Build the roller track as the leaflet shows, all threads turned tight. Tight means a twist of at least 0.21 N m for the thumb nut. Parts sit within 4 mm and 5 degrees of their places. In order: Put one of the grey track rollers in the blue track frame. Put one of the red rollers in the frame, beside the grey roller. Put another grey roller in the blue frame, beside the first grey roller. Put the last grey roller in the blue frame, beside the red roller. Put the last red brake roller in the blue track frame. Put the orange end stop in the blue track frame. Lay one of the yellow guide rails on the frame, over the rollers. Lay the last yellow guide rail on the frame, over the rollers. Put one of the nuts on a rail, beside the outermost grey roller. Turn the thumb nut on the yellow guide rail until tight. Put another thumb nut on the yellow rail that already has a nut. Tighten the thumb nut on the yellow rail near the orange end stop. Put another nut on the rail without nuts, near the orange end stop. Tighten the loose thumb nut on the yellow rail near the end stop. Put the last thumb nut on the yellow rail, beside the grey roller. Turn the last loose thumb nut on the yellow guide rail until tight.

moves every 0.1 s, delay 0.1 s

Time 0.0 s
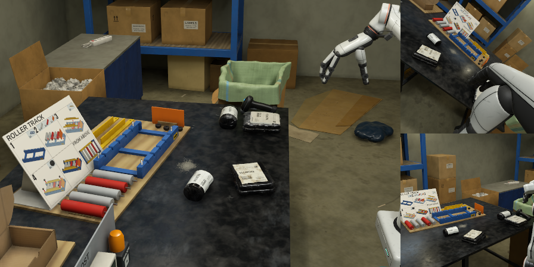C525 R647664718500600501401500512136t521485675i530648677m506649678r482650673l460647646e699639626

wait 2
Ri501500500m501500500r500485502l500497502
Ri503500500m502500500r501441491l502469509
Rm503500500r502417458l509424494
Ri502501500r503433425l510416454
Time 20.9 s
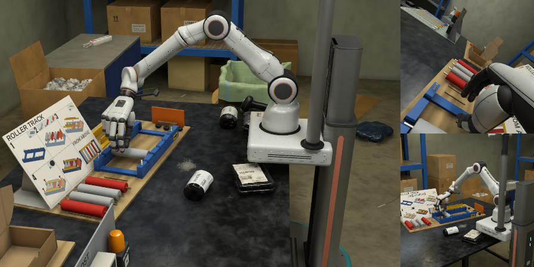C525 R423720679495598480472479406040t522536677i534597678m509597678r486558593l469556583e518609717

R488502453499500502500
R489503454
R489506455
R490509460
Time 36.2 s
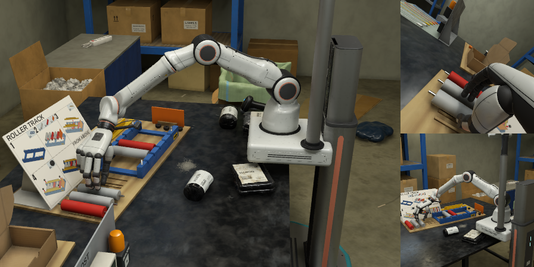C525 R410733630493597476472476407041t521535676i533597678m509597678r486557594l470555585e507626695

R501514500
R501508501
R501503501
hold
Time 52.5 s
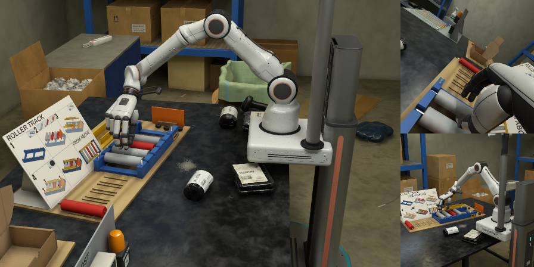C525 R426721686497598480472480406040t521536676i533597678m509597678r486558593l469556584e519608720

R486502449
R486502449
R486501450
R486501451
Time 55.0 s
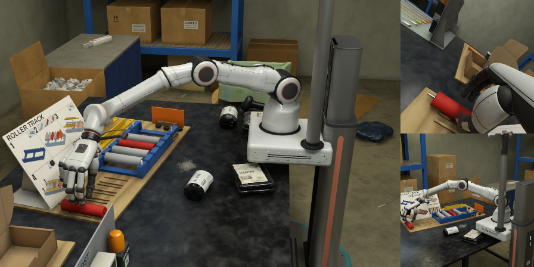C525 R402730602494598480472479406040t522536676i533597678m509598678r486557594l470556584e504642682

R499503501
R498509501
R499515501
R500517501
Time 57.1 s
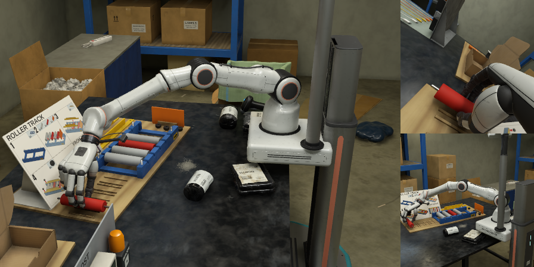C525 R402731603494598479472478406033t522539676i534594678m509594678r486557586l470557577e503643682

R514471543r499501496l500501497
R516483550
R517491554
R518495555r500502499l500501499
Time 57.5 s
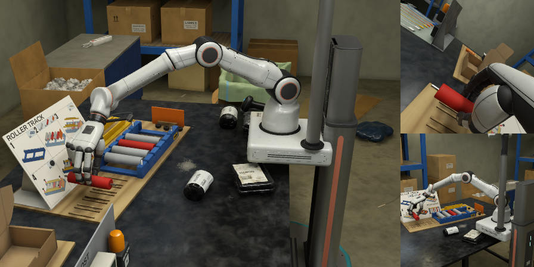C525 R406719620493598479472478407033t522539676i534594678m509594678r486558581l469558573e508625691

R518497554
R517498554
R517498555r499502499
R518498555
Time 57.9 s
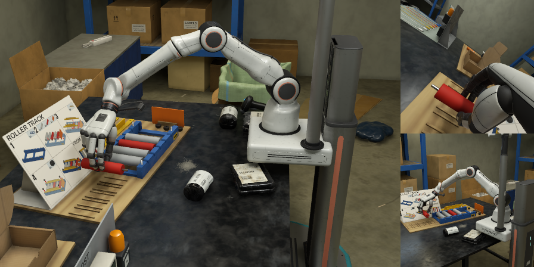C525 R413718643492597479472478407033t522539676i534594678m509594678r486560580l469560572e513614701

R518498555
R517498555
R517498555
R517498555
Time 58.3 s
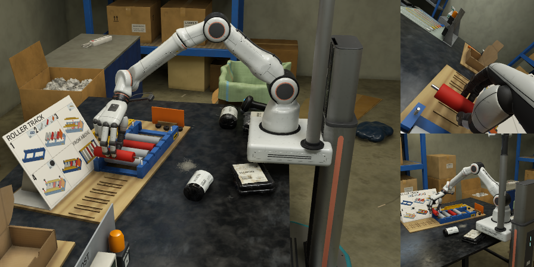C525 R420717666493597479472478407033t522539676i534594678m509594678r485561579l469560572e518608711

R517498554
R517498555
R517498554
R516498554
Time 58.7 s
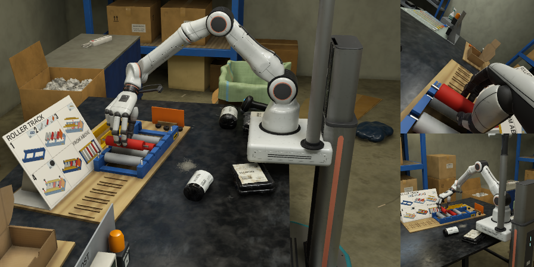C525 R427717690493598479472478407033t522539676i534594678m509594678r485561579l469560572e522605721

R516499554
R517499555
R517499555
R517499554
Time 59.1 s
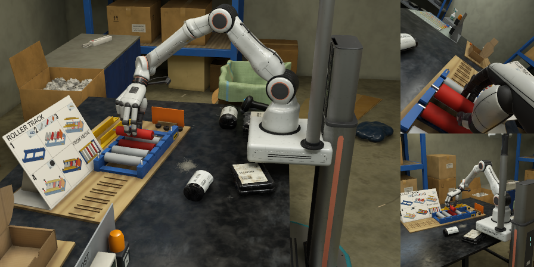C525 R434716713493598479472478407033t522539676i534594678m509594678r485561579l469560572e525605731

R516502552
R516506552
R514512544501500499500
R510517532
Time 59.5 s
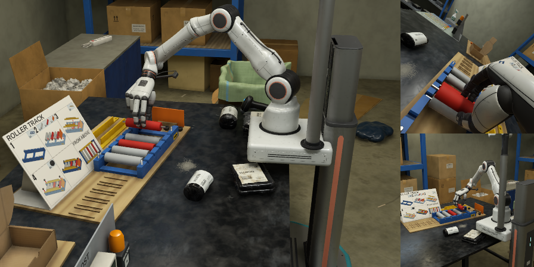C525 R440718736493598479472478407033t522539676i534594678m509594678r485561579l469560572e527607741

R506518519
R503515509
R502508503
R501502500
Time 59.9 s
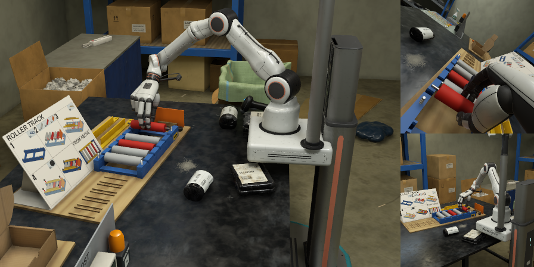C525 R443725746494598479472479406033t522539676i534594678m509594678r485561579l469560572e525612747

hold
hold
hold
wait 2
R501498499
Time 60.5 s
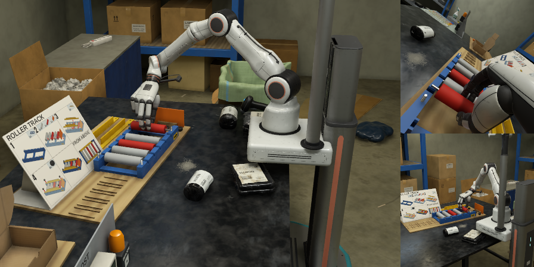C525 R443726746494598480472479406033t522539676i534594678m509594678r485561579l469560572e525613747

R501498498
hold
hold
hold
R501503500
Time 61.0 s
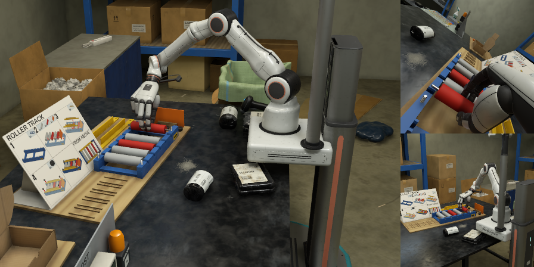C525 R443726745494598480472479406033t522539676i534594678m509594678r485561579l469560572e525612746

R501509500
R501513500
R501513500
R501510500
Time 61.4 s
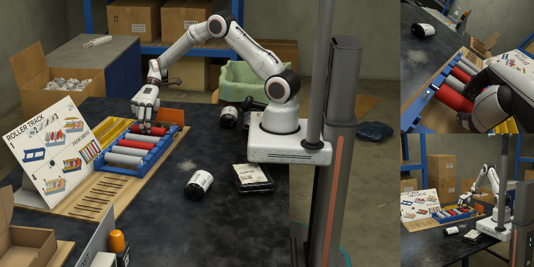C525 R443731745494598480472479406033t522539676i534594678m509594678r485561579l469560572e524614747

R501507500
hold
R501500500
hold
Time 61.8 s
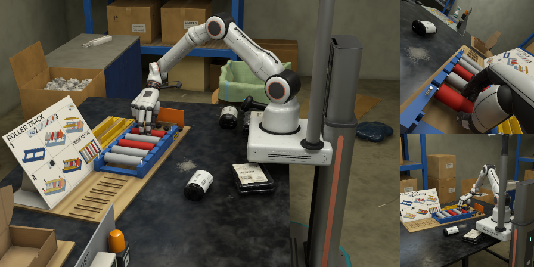C525 R443734746494598480472479406033t521539676i534594678m509594678r485561579l469560572e523616748

hold
R501499500t501512497i499494499m500494498
Rt500499500i500499500m500499500
Ri500501500m500501500
Rt500499500i500501500m500501500
Rt500499500i500502500m500502500
R501500500t500498500i500503500m500502500
Rt500497500m500502500
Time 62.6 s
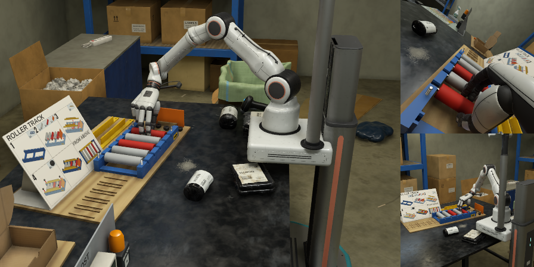C525 R443734746494598480472479406039t521537676i534597678m509597678r485561579l469560572e523616748

Rt500498500i500501500
Rr500498505l501497503
Rl500498504
R501496500r501498509l500497508
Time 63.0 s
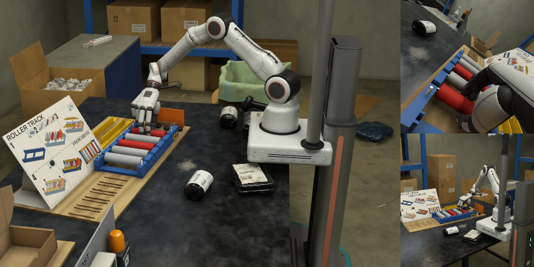C525 R443734746494598480472479406042t521535676i534599678m509599678r486559582l469558574e523616748

R501491500r501498507l500499505
R501486503r500500505l501500503
R502484508r499500503l501500502
R502483518501500499500r499500503l501500502
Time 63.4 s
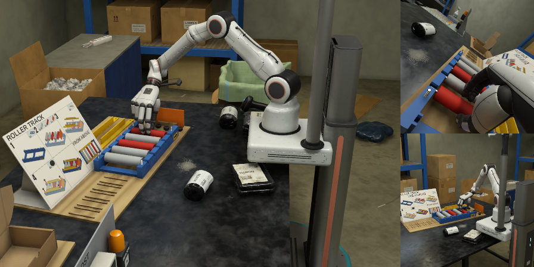C525 R443730747494598480472479406043t521535676i534599678m509599678r486558590l469556580e524615748

R502481530503500499500l500500502
R503481540506499498500r500499502l500500502
R504482546508500497500
R504484546509500497500l501499502
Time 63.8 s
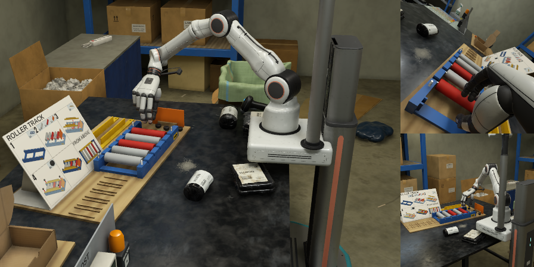C525 R444722762496599486472486405043t521535676i534599678m509599678r486557593l469556583e526614750

R504484545509500497500
R503486540508500497500
R503489533506500498500
R502492523
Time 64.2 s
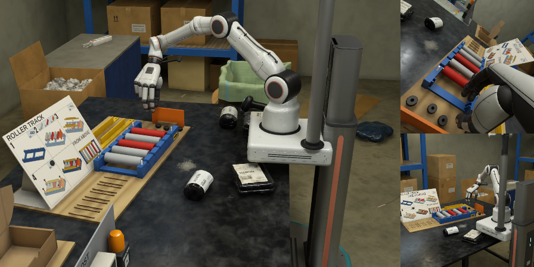C525 R446716781500600498471498404043t521535676i534599678m509599678r486557594l470555585e527617755

R502494515
R501497508
R501498502501500500500
hold
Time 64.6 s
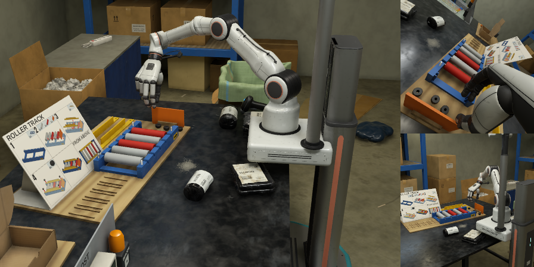C525 R446714787500600499471499404043t521535676i534599678m509599678r486557594l470555585e527620758

hold
hold
B496498500
B485493500
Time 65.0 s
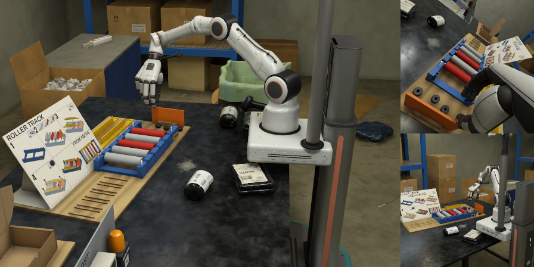C525 R446714787500600500471500404043t521535676i534599678m509599678r486557594l470555585e527619758

R502499500 B472488500
B466485500
B470487500
B483493500
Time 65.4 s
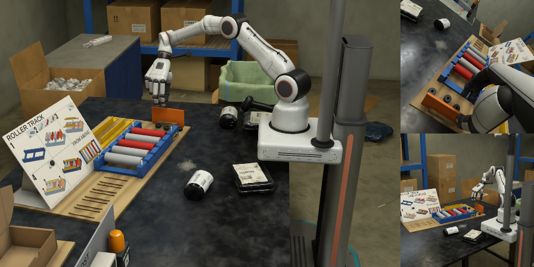C525 R459714791500600500471500404043t521535676i534599678m509599678r486557594l470555585e538619761

hold
hold
hold
hold
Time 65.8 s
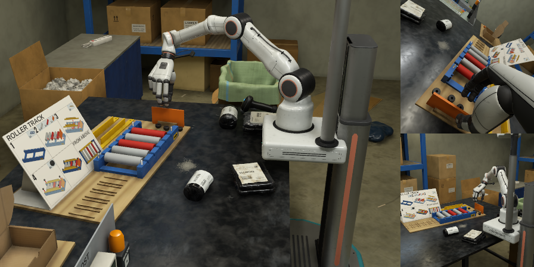C525 R461714791500600500471500404043t521535676i534599678m509599678r486557594l470555585e542619762

hold
hold
hold
R502502499
R503504498
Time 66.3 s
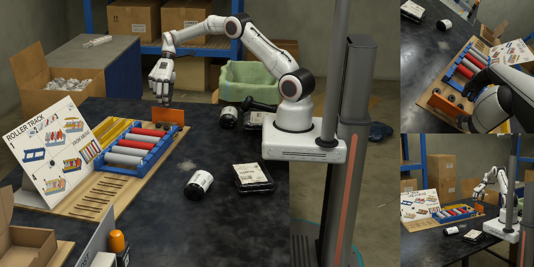C525 R461714791500600500471500404043t521535676i534599678m509599678r486557594l470555585e542619762

R503504498
R502503498
hold
R501500499
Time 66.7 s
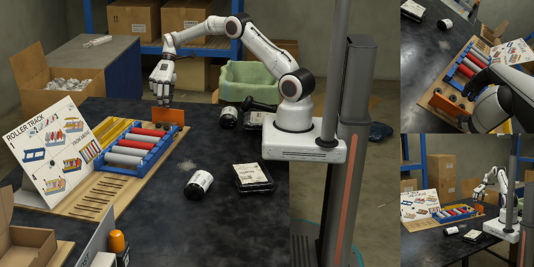C525 R462716791500600500471500404043t521535676i534599678m509599678r486557594l470555585e542619762

hold
hold
R501503499t500505500i500493499m500493499
R501508499t500511500i500488499m500488499
R501512500t500511500i500489500m500489500
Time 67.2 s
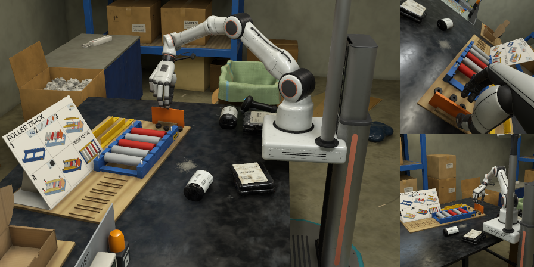C525 R462718791500600500471500404036t521538676i534594678m509594678r486557594l470555585e542619762

R501513500t500502499i500499500m500499499
R501513500t501509497i499496499m500496498r500501497l500501497
R501512499t500502500i500498500m500498500r500501500l501500500
R501510499t500504500i500497500m500497500r500500499l501500500
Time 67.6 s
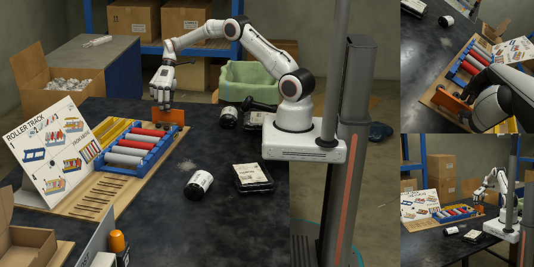C525 R462724791500600500471500404017t522548675i533586677m509587677r486557592l470556583e541622763

R501508499t501510497i499494498m500494498r500500497l500501497
Rt500498501i500500501m500500501r500500501l500500501
Rt500499500i500500501m500500501r500500501l500500501
Rt500506499i500497499m500497499r500501498l500500499
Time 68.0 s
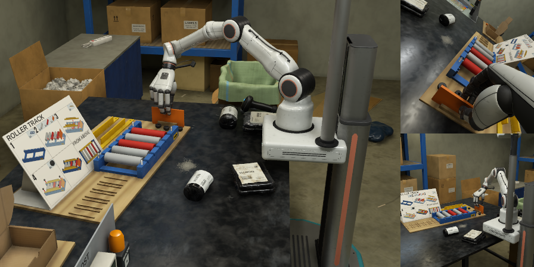C525 R462727791500600500471500404011t522551675i533584678m509584677r486557592l470556583e540623764

Rt499497501i500501500m500502500r500500501l500500501
Rt499496502i501499501m500499501
Rt499498502i501499501m500498501
Ri500495500m500496501
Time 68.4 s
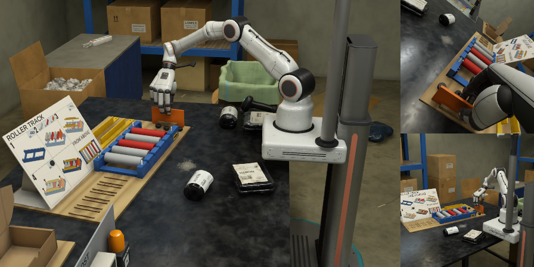C525 R462726791500600500471500404013t521549676i534583678m509583678r486557594l469556584e540623763

Rt500505500i500494500m500495500
Rt500505500i500495500m500495500
Ri500494500m500495500
Rt500503499i499497499m500499499
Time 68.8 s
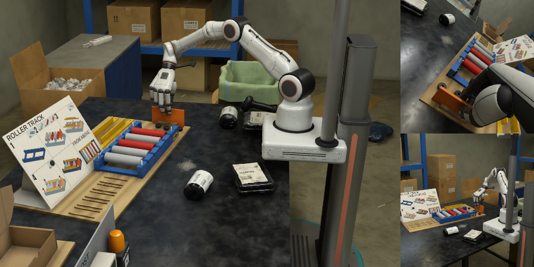C525 R462726791500600500471500404003t521553677i534577679m509578678r486557594l469556585e540623763

R501500500t501511496i498495497m500496497r500500497l501500498
Rt502518493i498492496m499493496r500500496l501501496
Rt502520493i498490496m499492496r500500496
R501498499m499491496r500500496l501501496
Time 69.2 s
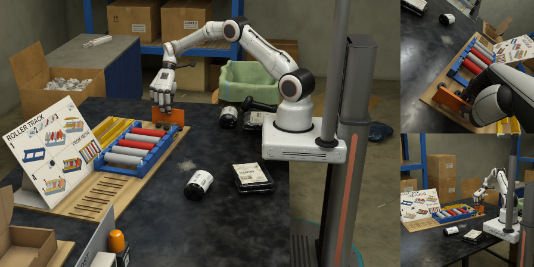C525 R462727791500600500471500404001t521555676i534577678m509577677r486557591l470556582e540623764

R501493499t502518494r500500496l501501497
R500486499r500501496l501501497
R499476497r500501496l500501497
R497470492
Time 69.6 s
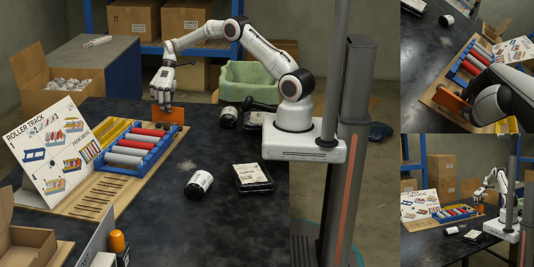C525 R462723791500600500471500404001t521555676i534577678m509577677r486558586l470558577e541622763

R491471480499500500500r500501496l500501497
R485478467497500500500
R482486460497500500500r499501497l500501497
R481492458497500501500
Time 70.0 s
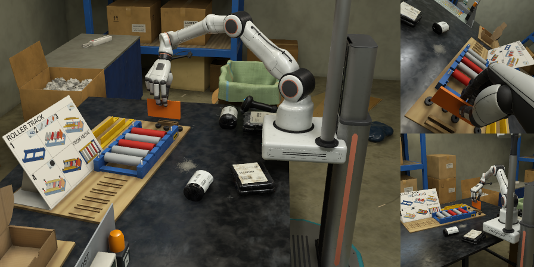C525 R457712781500600497471497404001t521555676i534576678m509577678r486559582l470559574e541617758

R483495464r499502498
R487498471498500501500
R492499480
R496500488
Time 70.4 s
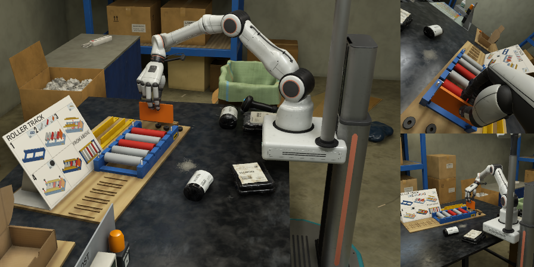C525 R450711766499600495471495404001t521555676i534576678m509577678r485560580l469559572e539615752

R499500496
R500500499
hold
hold
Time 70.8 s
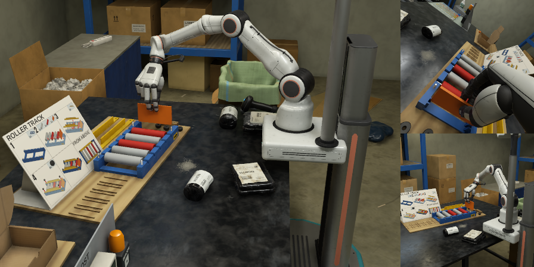C525 R449712764499600494471494404001t521555676i534576678m509577678r485560580l469559572e538614751

hold
R502501499500501501500
R503503498501503502500
R503504497502503502500
R502503498502502501500
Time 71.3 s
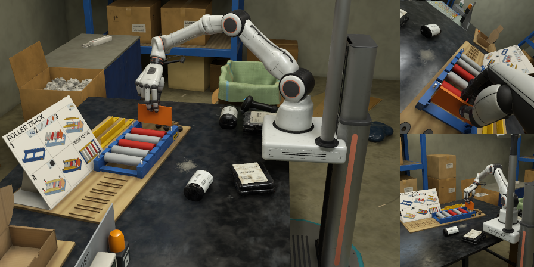C525 R449713764497600495469494405001t521555676i534576678m509577678r485560580l469559572e539613751

R502504499
R501504500
R501505500
R501505500
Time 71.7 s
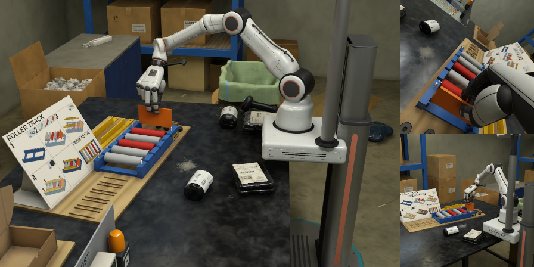C525 R449715763497600497468496405001t521555676i534576678m509577678r485560580l469559572e540612750

R500505500
R500498500
hold
hold
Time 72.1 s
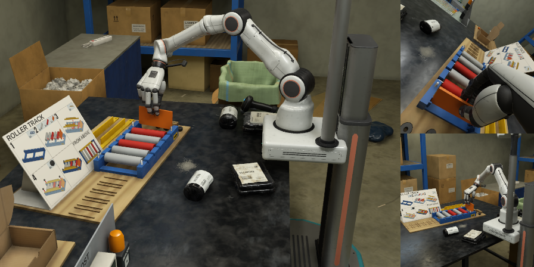C525 R450716763496600497468496405001t521555676i534576678m509577678r485560580l469559572e540612750

hold
hold
hold
R500494500
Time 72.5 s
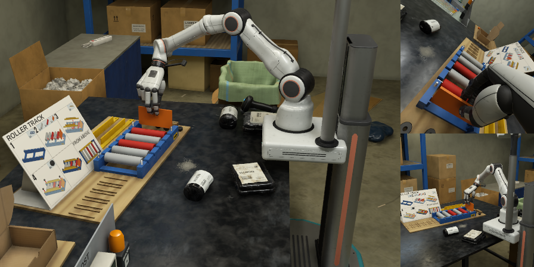C525 R449716763496600497468496405001t521555676i534576678m509577678r485560580l469559572e540612750

R500489500
R501487499
R501489499
R501493499
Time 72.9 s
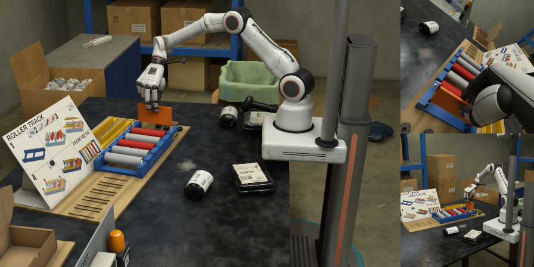C525 R449712763496600497468496405001t521555676i534576678m509577678r485560580l469559572e540611750

hold
hold
hold
R501501500500501501500
R501503500
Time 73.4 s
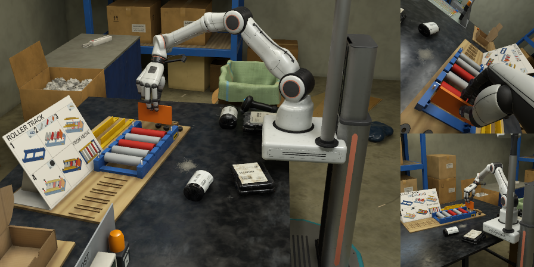C525 R449711763496600497468496405001t521555676i534576678m509577678r485560580l469559572e541611749

R502504500499501502500
R502504500499501503500
R502504501499501502500
R501504500
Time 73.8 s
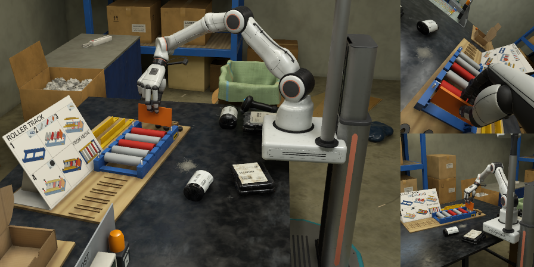C525 R449713763493600496466494406001t521555676i534576678m509577678r485560580l469559572e541610750

R501505500
R501505499
R501506499
R501506499
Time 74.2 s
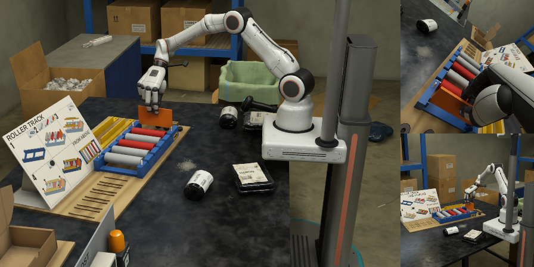C525 R449715763493600495466493406001t521555676i534576678m509577678r485560580l469559572e541611750

R500504500
R500504500
R501504500
R501504500
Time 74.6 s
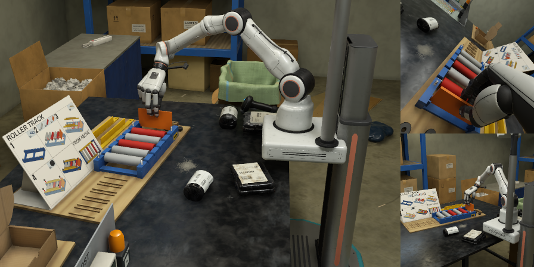C525 R449718763493600495466493406001t521555676i534576678m509577678r485560580l469559572e540612751

R501504500
R501505500
R500505500
R500505499
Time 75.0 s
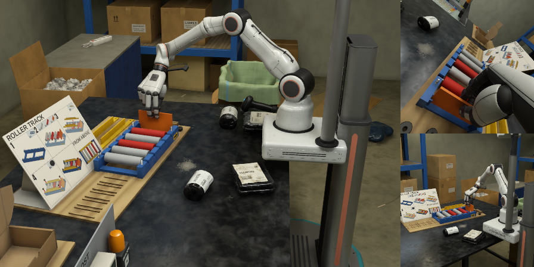C525 R449720763493600495466493406001t521555676i534576678m509577678r485560580l469559572e540613751

R501505499
R501505500
R501504500m499490495r500501499
hold
